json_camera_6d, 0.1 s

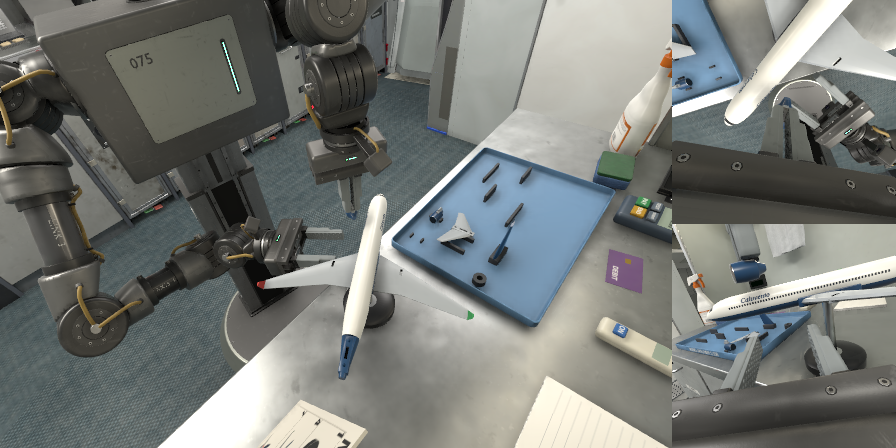R -4 44 647, 96 0 -29, -20 72 -66, 53. L 25 -36 579, 10 69 72, -96 26 -12, 5. Base. Camera 574, -11 -69 -72
{"right": {"position": [-0.004, 0.044, 0.647], "rotation": [-0.211, -0.690, -0.692, -0.202, 0.724, -0.660], "gripper": 0.053}, "left": {"position": [0.025, -0.036, 0.579], "rotation": [0.272, 0.677, -0.684, -0.957, 0.262, -0.121], "gripper": 0.005}, "base": [0.000, 0.000, 0.000]}

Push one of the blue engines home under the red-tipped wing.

{"right": {"position": [-0.003, 0.044, 0.648], "rotation": [-0.210, -0.690, -0.693, -0.201, 0.724, -0.660], "gripper": 0.053}, "left": {"position": [0.004, -0.007, 0.593], "rotation": [-0.107, 0.724, -0.681, -0.989, -0.008, 0.147], "gripper": 0.000}, "base": [0.000, 0.000, 0.000]}
